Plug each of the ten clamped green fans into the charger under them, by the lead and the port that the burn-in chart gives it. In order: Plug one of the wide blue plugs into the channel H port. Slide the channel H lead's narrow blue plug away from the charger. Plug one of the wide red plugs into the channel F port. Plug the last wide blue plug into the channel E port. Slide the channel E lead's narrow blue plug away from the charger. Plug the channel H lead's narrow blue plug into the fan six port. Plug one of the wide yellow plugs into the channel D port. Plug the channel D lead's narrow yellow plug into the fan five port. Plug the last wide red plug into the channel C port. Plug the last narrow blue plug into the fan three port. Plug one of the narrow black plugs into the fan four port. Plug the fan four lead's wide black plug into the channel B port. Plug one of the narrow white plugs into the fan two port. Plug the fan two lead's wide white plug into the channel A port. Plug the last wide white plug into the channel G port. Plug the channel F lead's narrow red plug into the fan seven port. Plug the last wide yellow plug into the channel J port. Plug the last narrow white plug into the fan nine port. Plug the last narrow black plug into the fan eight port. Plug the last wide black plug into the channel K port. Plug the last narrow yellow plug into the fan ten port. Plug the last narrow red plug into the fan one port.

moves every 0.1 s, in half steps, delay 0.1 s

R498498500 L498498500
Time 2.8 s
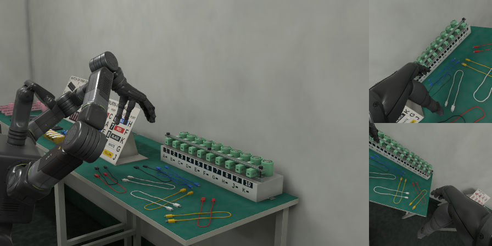C514 R453594645500600500590500543096t515488623i521606624m504606625r487607622l472604602e425591571 L448618742500600500410500457096t515512623i521394624m504394625r487393622l472396602e367607769

R496492499 L496492499
R494480499e511496508 L494480499500500498500e507500495
R490466498500500498500e514486511 L492462498e510494492
R490452498e512474511 L492450498e509482485
R492444498500500498500e508464512 L494442499e508472481
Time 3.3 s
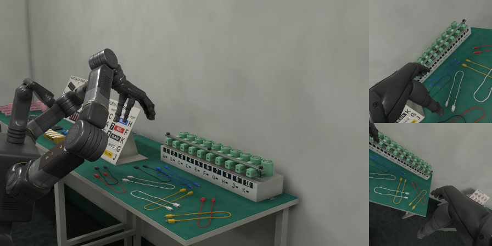C514 R452590645500600500590500543096t515488623i521606624m504606625r487607622l472604602e426590572 L448615741501600500410501457096t515512623i521394624m504394625r487393622l472396602e367607768

R496434499e505458517 L496436499e509464477
R498446500e502460511 L498446500e504466480
R500450502e498458508 L500452500e502466482
R500454502e495456503 L500454502e499462484
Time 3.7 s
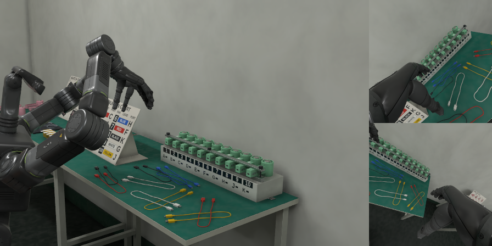C514 R451579644501600501590499543096t515488623i521606624m504606625r487607622l472604602e426583575 L447603741501600500410501457096t515512623i521394624m504394625r487393622l472396602e368600764

R498450502e495456505 L498450502e499460485
R496456499e497462504 L496456501e498466487
R498456500e497460504 L498456500e499466485
R500454502e497458504 L500456500e501464486
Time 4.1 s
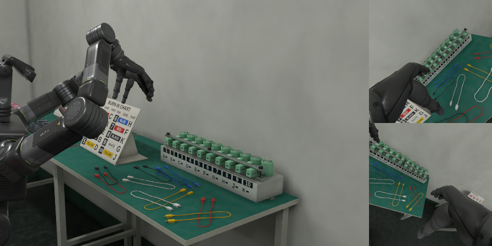C514 R451570645501600500590499543096t515488623i521606624m504606625r487607622l472604602e426574575 L447594741501600500410501457096t515512623i521394624m504394625r487393622l472396602e368592761

R500450502e497454506 L500452500e501460484
R500450502e496456507 L500450500e501460484
R500454502e497460506 L500456502e503464486
R500460502e499464506 L500460502e503470486
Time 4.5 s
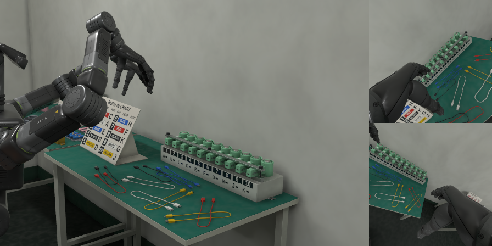C514 R452561645501600500590499543096t515488623i521606624m504606625r487607622l472604602e425566576 L447585741501600500410501457096t515512623i521394624m504394625r487393622l472396602e368585758

R500460502e501466506 L500462502e505474485
R500466502500500502500e501468504 L500466502e507478487
R500474502e504476503 L498478502500500500500e506488489
R500490502e506490501 L498492502e508500491
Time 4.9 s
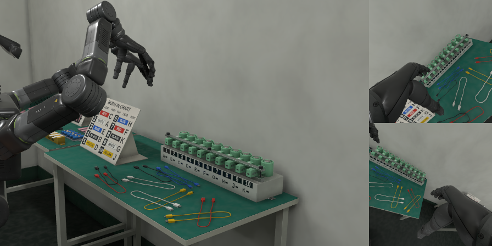C514 R452554645500600500590500543096t515488623i521606624m504606625r487607622l472604602e425559577 L448578741501600500410501457096t515512623i521394624m504394625r487393622l472396602e369579755

hold
hold
L496496499500500500500
L496494499
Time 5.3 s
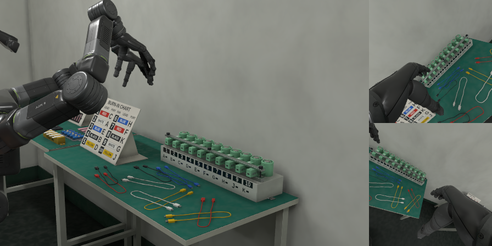C514 R453553645500600500590500543096t515488623i521606624m504606625r487607622l472604602e426558577 L448578742500600500410500457096t515512623i521394624m504394625r487393622l472396602e370580755

hold
hold
L500494500502500498500
L506490499505502493500
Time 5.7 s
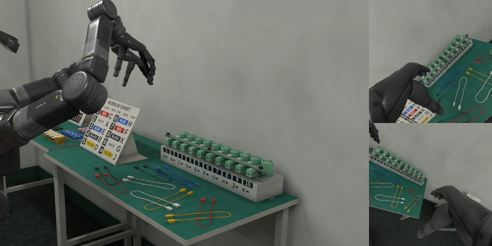C514 R453553645500600500590500543096t515488623i521606624m504606625r487607622l472604602e425558577 L448578741500600500410500457096t515512623i521394624m504394625r487393622l472396602e370580754

L513484498511502488500
L517480497515504485500
L523474496518506479500
L526468491523508474500e498494502
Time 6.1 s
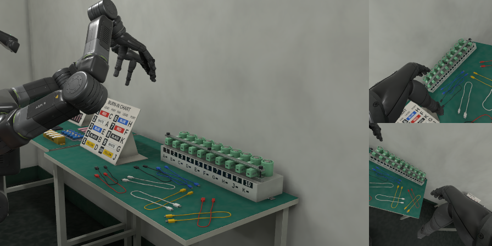C514 R453553645500600500590500543096t515488623i521606624m504606625r487607622l472604602e425558577 L452575741508599508409511459096t515512623i521394624m504394625r487393622l472396602e370579754

L531460486526510470500e496490501
L534452480531514467500e496490501
L536444472536518462500e496490501
L534438460541522459500e495492503
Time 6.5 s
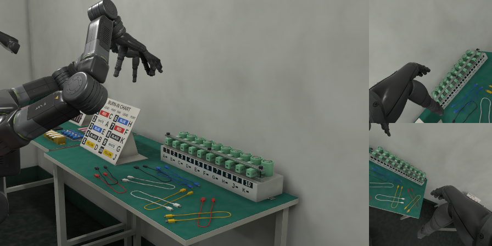C514 R453553645500600500590500543096t515488623i521606624m504606625r487607622l472604602e425558578 L459567739529593525411535471096t515512623i521394624m504394625r487393622l472396602e370578754

L531442457545522458500e495498505
L529450477543518459500e496506507
L528472503540510461500e497530516
L525476517540506461500e495542517
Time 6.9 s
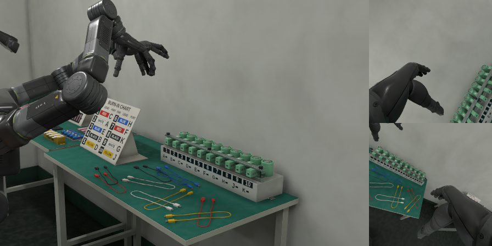C514 R453553645500600500590500543096t515488623i521606624m504606625r487607622l472604602e425558577 L467556733555571543422563496096t515512623i521394624m504394625r487393622l472396602e369577755

L520474512545506460500e492542519
L512480500548508463500e495544515
L505470495556512462500e490540518
L493450505566514466500
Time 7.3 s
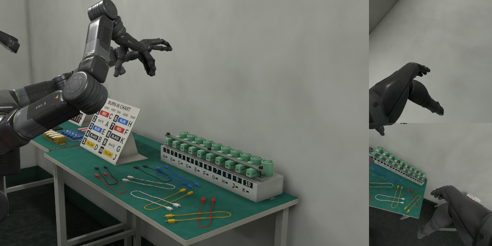C514 R453553645500600500590500543096t515488623i521606624m504606625r487607622l472604602e425558577 L472550735572539557441578521096t515512623i521394624m504394625r487393622l472396602e368584758

L482440517579512471500
L472434519589510473500
L467448514594510478500
L464468505595510482500
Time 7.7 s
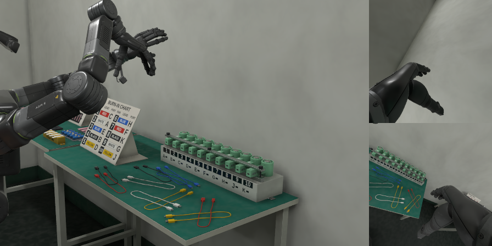C514 R453553645500600500590500543096t515488623i521606624m504606625r487607622l472604602e425558577 L469538737580492559458564565096t515512623i521394624m504394625r487393622l472396602e361587765

L464490499598508487500
L462516495601508493500
L463532482605508496500
L459538441611516497500
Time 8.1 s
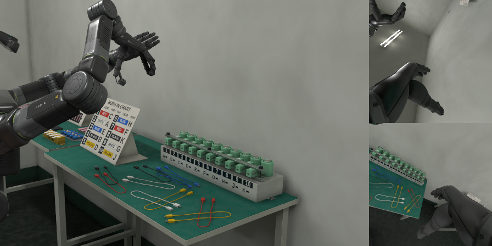C514 R453553645500600500590500543096t515488623i521606624m504606625r487607622l472604602e425558577 L463536736581453535466511593096t515512623i521394624m504394625r487393622l472396602e350586773

L455548406618524499500
L451564397622526504500e471450504
L451584419617524505500e473450501
L449600447615524508500e471454500
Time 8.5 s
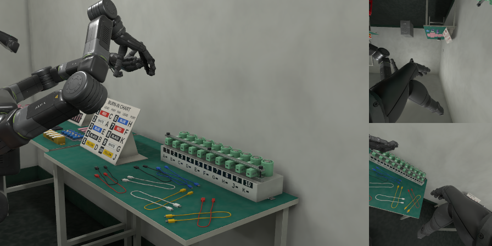C514 R453553645500600500590500543096t515488623i521606624m504606625r487607622l472604602e425558577 L454547717582446481479440577096t515512623i521394624m504394625r487393622l472396602e342579776

L445608479612524512500e472454499
L443610509607520515500e472460499
L442606535604518518500
L438598555600516522500
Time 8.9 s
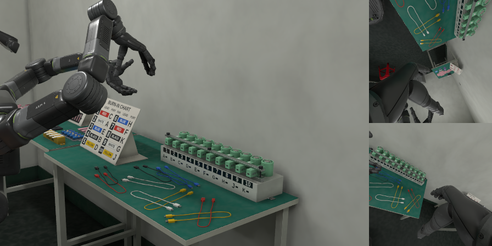C514 R453553645500600500590500543096t515488623i521606624m504606625r487607622l472604602e425558577 L444570713579483440492402518096t515512623i521394624m504394625r487393622l472396602e336571776

L437586573593512526500
L434574585588508528500
L432560595582506530500
L432546599575504531500
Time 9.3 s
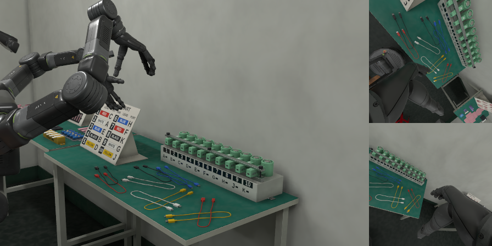C514 R453553645500600500590500543096t515488623i521606624m504606625r487607622l472604602e425558577 L431588728572535440508410457096t515512623i521394624m504394625r487393622l472396602e329565776

L429532600569502532500
L428520596563500533500
L429508590555496531500
L433500583550494528500
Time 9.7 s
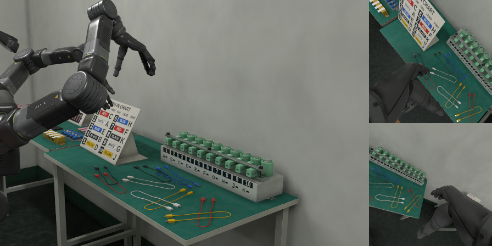C514 R453553646500600500590500543096t515488623i521606624m504606625r487607622l472604602e425558577 L417596748560571463523441423096t515512623i521394624m504394625r487393622l472396602e324561775

L437492573544494527500
L441488564538494526500e481480492
R498498498 L444486554532492523500
L453486544527492520500
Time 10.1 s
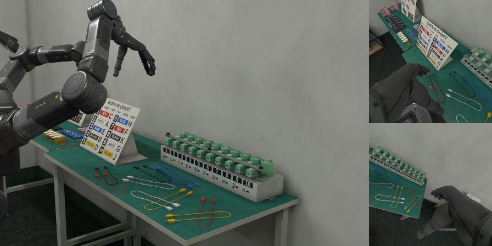C514 R453553646500600500590500543096t515488623i521606624m504606625r487607622l472604602e425558577 L405596764546588488534470411096t515512623i521394624m504394625r487393622l472396602e319558775

L461486535521494516500
L468488526518494514500
L476490520513496509500
L484492511509496506500
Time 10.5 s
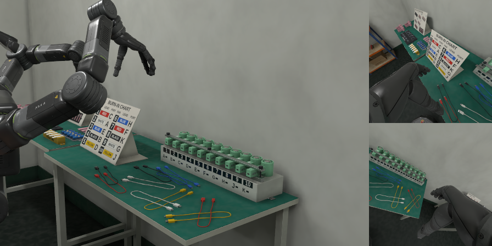C514 R453553645500600500590500543096t515488623i521606624m504606625r487607622l472604602e425558578 L397594771537593503540486409096t515512623i521394624m504394625r487393622l472396602e317556774

L491494506
hold
hold
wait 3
L498496498
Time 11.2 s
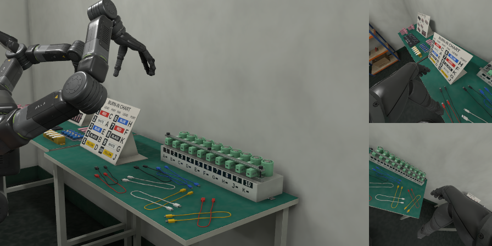C514 R453553645500600500590500543096t515488623i521606624m504606625r487607622l472604602e425558577 L395593773535593506542490410096t515512623i521394624m504394625r487393622l472396602e316556774

hold
L496496497
hold
L498498498
hold
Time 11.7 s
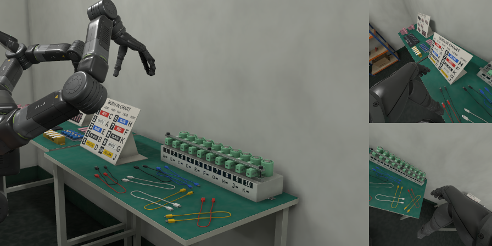C514 R453553645500600500590500543096t515488623i521606624m504606625r487607622l472604602e425558578 L395593773535593506542490410096t515512623i521394624m504394625r487393622l472396602e316556774

hold
Li499500500m500509500r500502500
Li497500500m500530494r500525500l501510505
Li495500500m501553474r501555484l504540505
Li495500500m502551453r502560459l507562484
Lm502531457r502539446l506553457
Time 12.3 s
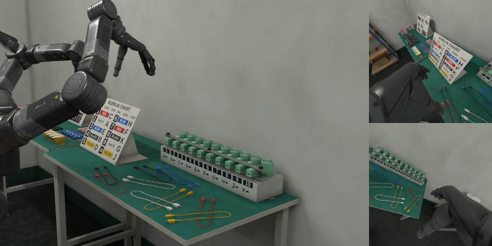C514 R453553645500600500590500543096t515488623i521606624m504606625r487607622l472604602e425558578 L395593773535593506542490410087t515512623i518394624m504426618r488421621l473409608e316556774

Lm501510474r501514461l503526456
Ll500503472
Lr501500496l500500492
Ll501500498
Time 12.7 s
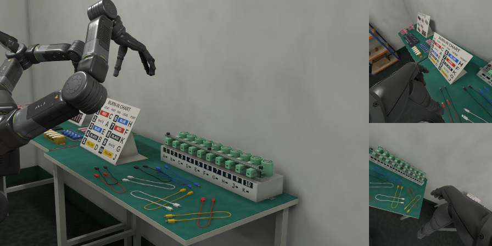C514 R453553645500600500590500543096t515488623i521606624m504606625r487607622l472604602e425558578 L395593773535593506542490410072t515512623i515395624m506456575r489460568l478462564e316556774

Ll501500498
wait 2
Ri499500500m500491500r500498500
Ri497500500m500470494r500475500l501490505
Ri495500500m501447474r501445484l504460505
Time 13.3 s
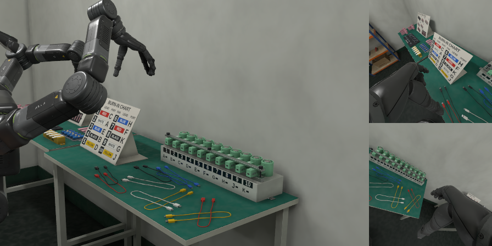C514 R453553645500600500590500543096t515488623i521606624m504601625r487605622l472604602e425558578 L395593773535593506542490410072t515512623i515395624m506456575r491460567l479461560e316556774

Ri495500500m502449453r502440459l507438484
Rm502469457r503461446l506447457
Rr502486464l503474456
Rr501498487l500497472
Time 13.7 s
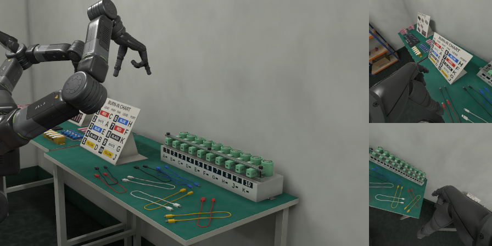C514 R453553645500600500590500543072t515488623i515605624m506544579r490540576l479538578e425558578 L395593773535593506542490410072t515512623i515395624m506456575r491460567l479461560e316556774

Rm500500497r500500498l500500493
Rm500500499r500501496l500501496
hold
Rr500500498l501500498
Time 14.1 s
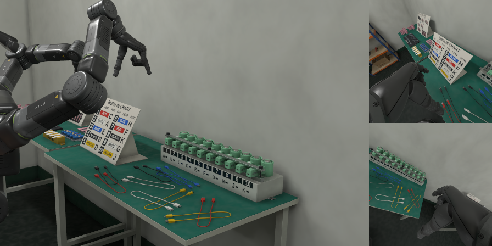C514 R453553645500600500590500543072t515488623i515605624m506544574r490540568l478539561e425558578 L395593773535593506542490410072t515512623i515395624m506456575r491460567l479461560e316556774

R498498500r500500499l501500499
R491490513500490500500e495490503
R484482529500476500500e490478508
R474468552500458500500e486464520
R466460569500446500500e490464539
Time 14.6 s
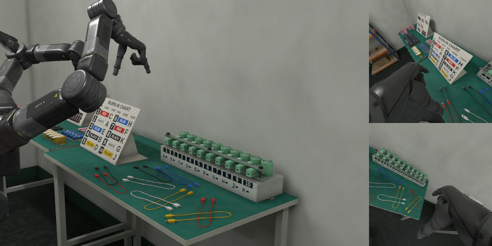C514 R451551648500600500587500549072t515488623i515605624m506544575r490540566l479539560e425556578 L395593772535593506542490410072t515512623i515395624m506456575r491460567l479461560e316556774

R466460567500448498500e495472544
R475470552500460498500
R486482528502476500500
hold
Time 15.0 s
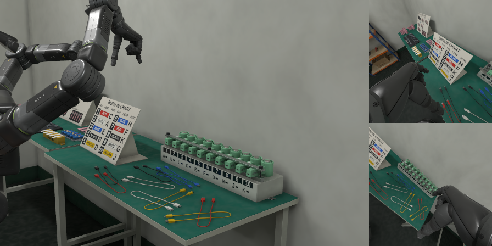C514 R446545660500600499567500574072t515488623i515605624m506544575r490540566l479539560e423550586 L395593773535593506542490410072t515512623i515395624m506456575r491460567l479461560e316556774

hold
hold
hold
hold
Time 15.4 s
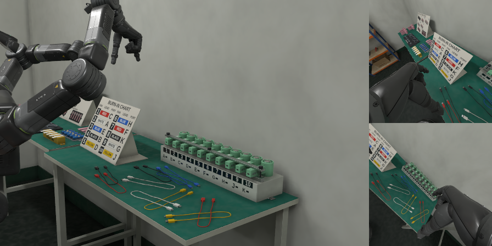C514 R445544661500600500564500577072t515488623i515605624m506544575r490540566l479539560e424550587 L395593773535593506542490410072t515512623i515395624m506456575r491460567l479461560e316556774

hold
R496496497
hold
hold
hold
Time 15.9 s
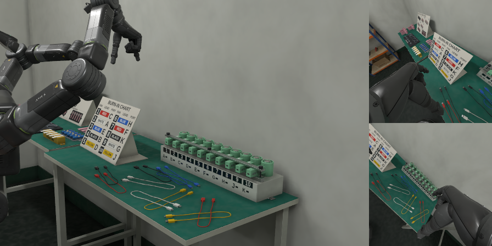C514 R445544661500600500564500577072t515488623i515605624m506544575r490540566l479539560e423550587 L395593773535593506542490410072t515512623i515395624m506456575r491460567l479461560e316556774

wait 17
L494506511500510502500
L491514525500522502500
L485526546499536504500
L481534557499546504500
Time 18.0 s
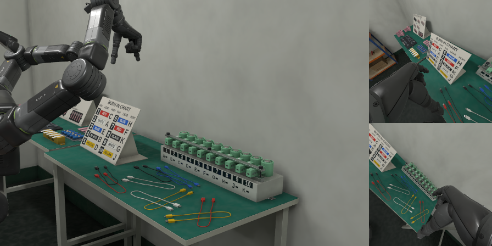C514 R445544661500600500564500577072t515488623i515605624m506544575r490540566l479539560e423550587 L395595776535594502533490406072t515512623i515395624m506456575r491460567l479461560e314558775

L477538567499550504500
L477538567499552504500
L479538565501552504500
L482538562501552504500
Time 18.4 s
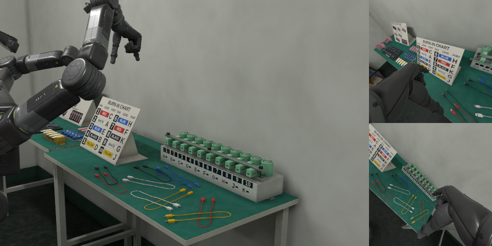C514 R445544662500600500564500577072t515488623i515605624m506544575r490540566l479539560e423550587 L390602788530595490501489401072t515512623i515395624m506456575r491460567l479461560e301570780

L484530550502542502500
L489522537502530502500
L494510519502516502500
L497502506502506500500
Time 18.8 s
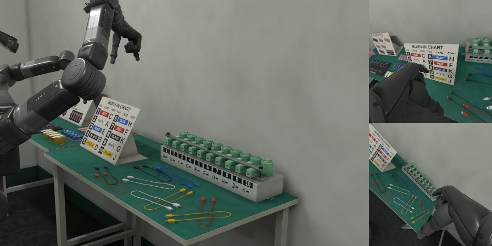C514 R445544662500600500564500577072t515488623i515605624m506544575r490540566l479539560e423550587 L387608797524596483475489404072t515512623i515395624m506456575r491460567l479461560e293579781

hold
hold
L500496498500500500500
hold
